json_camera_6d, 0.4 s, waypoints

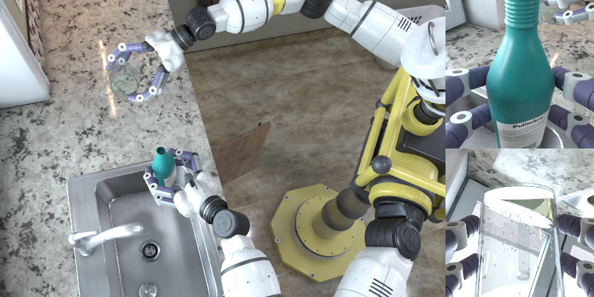R -347 -239 1395, -81 56 20, 57 82 5, 97, tips 30 -62 234, 29 60 234, -29 64 234, -29 -65 234. L -199 66 1329, -67 -47 58, 72 -60 35, 69, tips 30 49 234, 29 -46 233, -29 -49 234, -29 51 235. Camera 2199, 7 -43 -90
{"right": {"position": [-0.347, -0.239, 1.395], "rotation": [0.132, -0.159, 0.978, 0.575, 0.817, 0.055], "gripper": 0.097, "thumb": [0.030, -0.062, 0.234], "index": [0.029, 0.060, 0.234], "middle": [-0.029, 0.064, 0.234], "ring": [-0.029, -0.065, 0.234]}, "left": {"position": [-0.199, 0.066, 1.329], "rotation": [-0.188, -0.650, -0.736, 0.721, -0.601, 0.345], "gripper": 0.069, "thumb": [0.030, 0.049, 0.234], "index": [0.029, -0.046, 0.233], "middle": [-0.029, -0.049, 0.234], "ring": [-0.029, 0.051, 0.235]}}

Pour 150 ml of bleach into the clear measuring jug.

{"right": {"position": [-0.314, -0.187, 1.328], "rotation": [-0.012, -0.317, 0.948, 0.694, 0.680, 0.236], "gripper": 0.082, "thumb": [0.030, -0.044, 0.231], "index": [0.029, 0.031, 0.228], "middle": [-0.029, 0.033, 0.229], "ring": [-0.029, -0.032, 0.229]}, "left": {"position": [-0.198, 0.065, 1.327], "rotation": [-0.187, -0.649, -0.737, 0.721, -0.600, 0.346], "gripper": 0.055, "thumb": [0.030, 0.020, 0.227], "index": [0.029, -0.010, 0.222], "middle": [-0.029, -0.009, 0.222], "ring": [-0.029, 0.010, 0.223]}}
